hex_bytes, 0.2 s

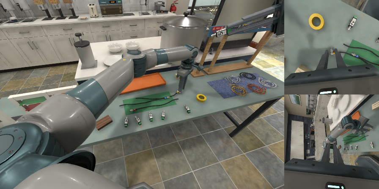R 327 128 471, -86 44 24, 42 90 -15, 13. L 273 539 601, 5 100 -5, -68 0 -73, 27. Camera 1384, 0 70 71, 100 0 0

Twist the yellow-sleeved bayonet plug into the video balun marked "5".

800800800800800800FFF7F87FA8B58018007F2CE6
